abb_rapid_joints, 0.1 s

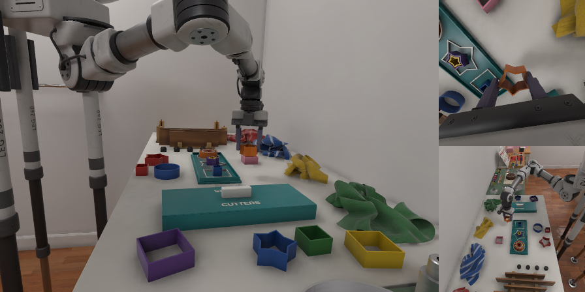R joints 24 106 -100 113 -79 75 -3, 631 237 100, 0 0 -100, 100 -2 0, 54. Torso joints 636. Base. Camera 716 -567 272, -22 95 -21, 97 23 4
MoveAbsJ [23.9,105.7,-99.6,112.9,-79.2,75.5,-2.7], vmax, fine, tool0;
g_MoveTo 54.0;
Set_torso [636.3];
Set_base [0.0,0.0,0.0];

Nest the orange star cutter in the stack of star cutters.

MoveAbsJ [21.3,106.8,-99.1,118.9,-79.5,73.9,9.7], vmax, fine, tool0;
g_MoveTo 50.2;
